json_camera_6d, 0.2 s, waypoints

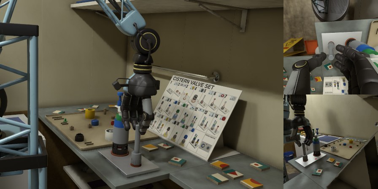R -9 103 1000, -7 98 19, -45 -20 87, 27, tips 0 -26 176, 30 24 178, 0 24 178, -30 24 178. Base. Camera 447, 6 -98 -19
{"arm": {"position": [-0.009, 0.103, 1.000], "rotation": [-0.889, 0.027, -0.457, -0.453, -0.196, 0.870], "gripper": 0.027, "thumb": [0.000, -0.026, 0.176], "index": [0.030, 0.024, 0.178], "middle": [0.000, 0.024, 0.178], "ring": [-0.030, 0.024, 0.178]}, "base": [0.000, 0.000, 0.000]}

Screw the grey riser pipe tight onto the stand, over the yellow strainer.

{"arm": {"position": [-0.008, 0.102, 0.999], "rotation": [-0.648, 0.101, -0.755, -0.759, -0.169, 0.629], "gripper": 0.027, "thumb": [0.000, -0.026, 0.176], "index": [0.030, 0.024, 0.178], "middle": [0.000, 0.024, 0.178], "ring": [-0.030, 0.024, 0.178]}, "base": [0.000, 0.000, 0.000]}
